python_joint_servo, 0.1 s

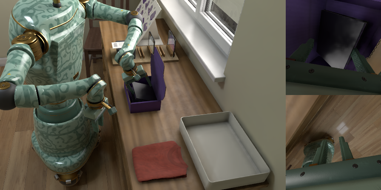R joints 106 72 -98 115 120 -102 80, 457 -358 121, 2 -1 -100, -9 -100 0, 28. L joints 100 5 -103 91 99 -107 63, 533 4 76, 37 21 -91, -80 -43 -43, 90. Torso joints 234. Base. Camera 818 -1039 931, -19 74 -64, 96 29 4
right.servo_j([1.847, 1.257, -1.709, 2.003, 2.090, -1.782, 1.390])
right.gripper.move(0.028)
left.servo_j([1.753, 0.082, -1.802, 1.591, 1.729, -1.870, 1.093])
left.gripper.move(0.090)
torso.move(0.234)
base.move(0.000, 0.000, 0.000)

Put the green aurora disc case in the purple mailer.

left.servo_j([1.672, 0.121, -1.739, 1.518, 1.756, -1.784, 0.936])
base.move(0.000, 0.000, -0.001)
